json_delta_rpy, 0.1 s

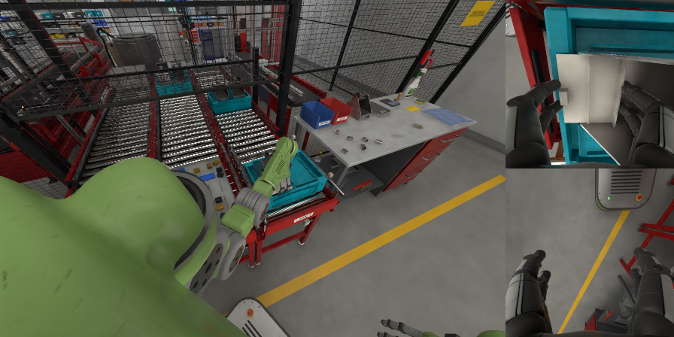R 354 -292 171, 0 0 -100, 0 100 0, 126, tips 18 -74 147, 18 74 147, -18 74 147, -18 -74 147. L 603 342 143, 2 4 -100, 42 91 4, 87, tips 18 52 147, 18 -51 146, -18 -51 147, -18 52 147. Base. Head 43 46. Camera 93 55 844, 51 48 -72, 68 -73 0

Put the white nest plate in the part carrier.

{"left": {"grip": 0.68, "thumb": {"thumb_x": -0.1, "thumb_y": 7.7, "thumb_z": -0.2}, "index": {"index_x": 0.0, "index_y": -12.2, "index_z": 0.0}, "middle": {"middle_x": 0.0, "middle_y": -12.6, "middle_z": 0.0}, "ring": {"ring_x": 0.0, "ring_y": 14.7, "ring_z": -0.1}}}
